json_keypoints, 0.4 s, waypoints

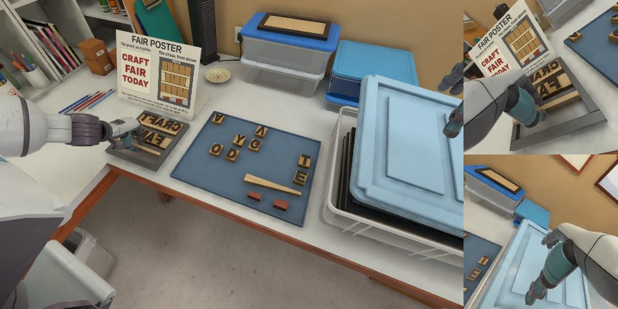R 651 -168 1199, 0 0 -100, 100 0 0, 119, tips 21 -14 152, 30 130 154, 6 130 155. L 439 619 828, 5 8 -100, -96 -25 -7, 0, tips 22 -42 153, 25 -70 155, 9 -55 79. Camera 163 37 1466, 52 30 -80, 50 -87 0
{"right": {"points": [651.0, -168.2, 1319.1, 581.3, -167.9, 1199.2, 720.3, -167.8, 1199.0], "thumb": [21.3, -13.6, 151.9], "index": [29.9, 129.6, 153.6], "middle": [5.8, 130.3, 154.5]}, "left": {"points": [432.4, 609.8, 947.1, 429.2, 616.5, 826.9, 448.5, 621.6, 828.3], "thumb": [21.6, -42.2, 152.5], "index": [24.9, -70.0, 154.9], "middle": [8.7, -55.1, 79.5]}}

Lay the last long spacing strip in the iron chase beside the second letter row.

{"right": {"points": [651.5, -168.6, 1318.6, 581.8, -168.3, 1198.7, 720.8, -168.2, 1198.5], "thumb": [21.2, -13.5, 151.9], "index": [30.0, 129.5, 153.6], "middle": [5.7, 130.2, 154.5]}, "left": {"points": [431.8, 618.0, 935.1, 429.5, 618.0, 814.7, 448.8, 623.2, 816.0], "thumb": [22.7, -51.6, 150.1], "index": [25.8, -59.0, 150.8], "middle": [8.7, -55.1, 79.3]}}
